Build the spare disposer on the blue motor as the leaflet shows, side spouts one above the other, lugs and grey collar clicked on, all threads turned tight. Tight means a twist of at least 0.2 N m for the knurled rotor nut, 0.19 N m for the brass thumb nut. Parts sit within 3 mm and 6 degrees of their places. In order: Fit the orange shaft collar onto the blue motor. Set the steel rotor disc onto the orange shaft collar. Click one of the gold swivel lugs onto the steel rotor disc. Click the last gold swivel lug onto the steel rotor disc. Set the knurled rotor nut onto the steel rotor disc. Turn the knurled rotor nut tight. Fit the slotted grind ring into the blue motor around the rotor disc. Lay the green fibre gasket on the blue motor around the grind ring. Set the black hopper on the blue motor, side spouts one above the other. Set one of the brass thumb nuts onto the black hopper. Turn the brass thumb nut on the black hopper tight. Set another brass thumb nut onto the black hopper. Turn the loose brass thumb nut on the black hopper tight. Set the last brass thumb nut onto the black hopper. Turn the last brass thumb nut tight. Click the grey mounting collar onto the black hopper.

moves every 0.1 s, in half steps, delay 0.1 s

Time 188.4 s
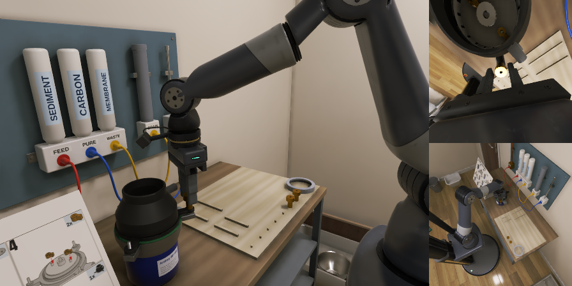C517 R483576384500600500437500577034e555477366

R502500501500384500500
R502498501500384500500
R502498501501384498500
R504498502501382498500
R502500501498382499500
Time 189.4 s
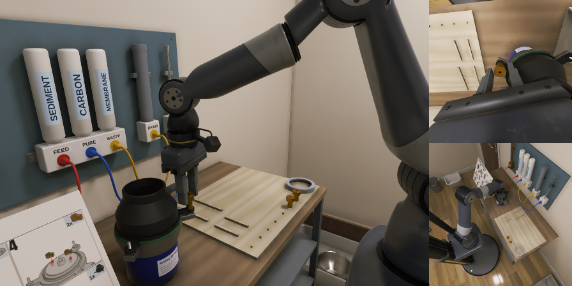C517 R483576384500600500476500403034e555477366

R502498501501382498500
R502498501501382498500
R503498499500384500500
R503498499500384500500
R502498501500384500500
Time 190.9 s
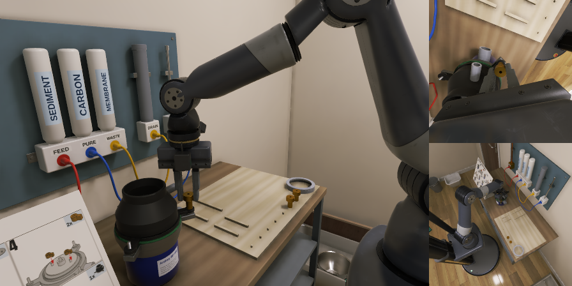C517 R483576384500600500596500474023e555477366

R503500499500604500500
R503500499500606500500
R503500499499604502500
R503500499501604503500
R502500501501604503500
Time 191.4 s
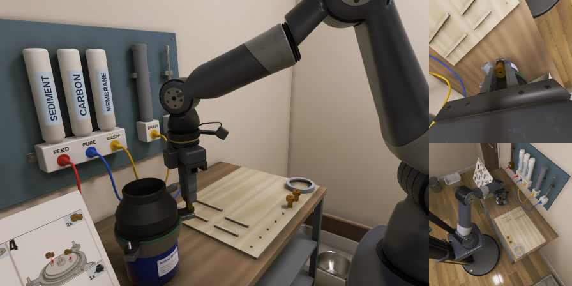C517 R483576384501600500531500405022e555477366

R502500501501604503500
R502500501501604503500
R502500501501604503500
R502500501501604503500
R502500501501598503500
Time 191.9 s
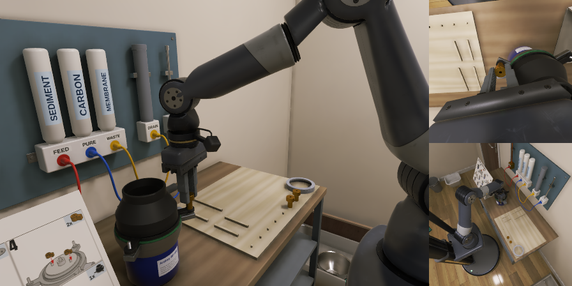C517 R483576384501600500438500422022e555477366

R502500501502574501500
R502500501502550501500
R502500501502538501500
R502500501502534501500
R502500501502534501500
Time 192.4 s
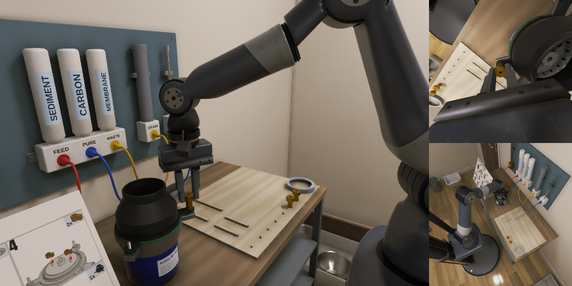C517 R483576384501600499405500469022e555477366

R502500501502534501500
R502500501502542501500
R502500501502552501500
R502500501502554501500
R502500501502554501500
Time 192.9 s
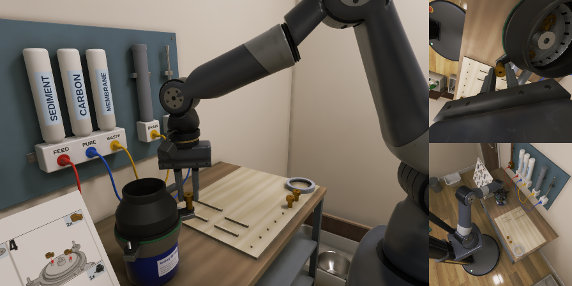C517 R483576384501600499400501509022e555477366

R502500501502554501500
R502498501500490500500
hold
hold
hold
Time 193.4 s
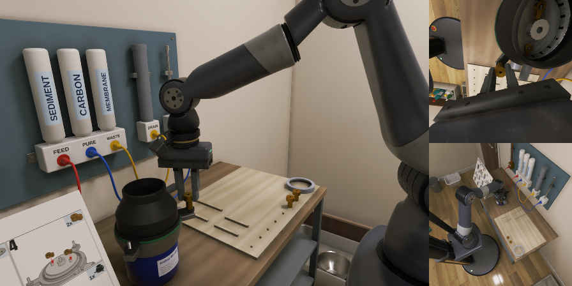C517 R483576384501600499402501520022e555477366

hold
R502498501500512500500
R502498501500520500500
R502498501500516500500
hold
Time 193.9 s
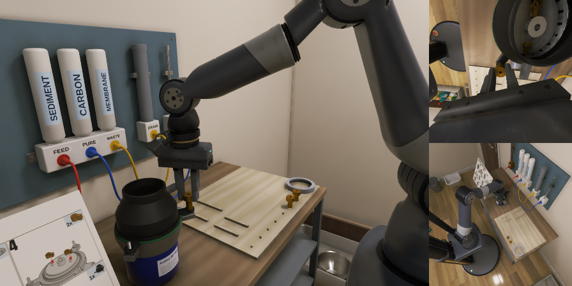C517 R483576384501600499404501529022e555477366

hold
R502498501500512500500
R502498501500520500500
R502498501500514500500
hold
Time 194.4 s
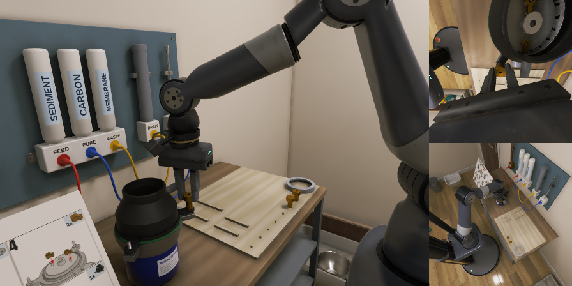C517 R483576384501600499407501537022e555477366

hold
R502498501500502500511
hold
hold
R503500499500502500500
hold
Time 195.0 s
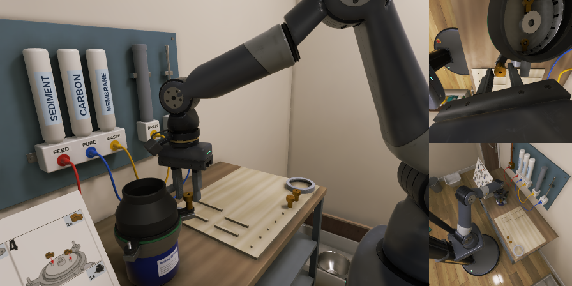C517 R483576384501600499407501538033e555477366

hold
hold
R504478502
R506460505500498500500
R522454514499486502500
